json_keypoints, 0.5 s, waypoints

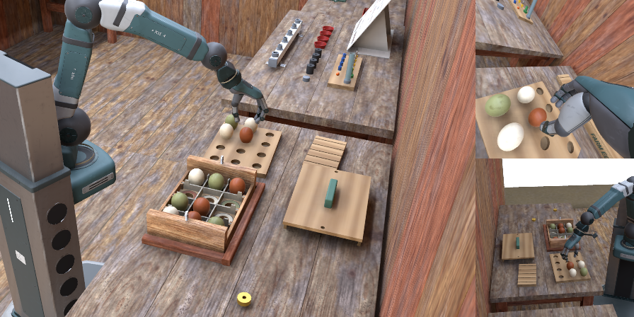R 459 -330 98, -1 0 -100, 75 -66 0, 44, tips 15 17 124, 21 76 125, 4 76 126. Base. Camera -700 -1158 858, 68 50 -54, 62 -78 6
{"arm": {"points": [459.7, -330.2, 218.2, 434.7, -309.2, 98.3, 483.2, -351.4, 98.0], "thumb": [14.9, 17.0, 124.5], "index": [21.1, 76.4, 125.0], "middle": [4.0, 76.2, 125.5]}, "base": [0.0, 0.0, 0.000]}

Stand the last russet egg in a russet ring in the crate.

{"arm": {"points": [461.9, -327.3, 172.3, 437.6, -306.2, 52.3, 486.1, -348.4, 52.3], "thumb": [15.0, 16.7, 124.5], "index": [21.0, 76.5, 125.0], "middle": [4.0, 76.3, 125.5]}}
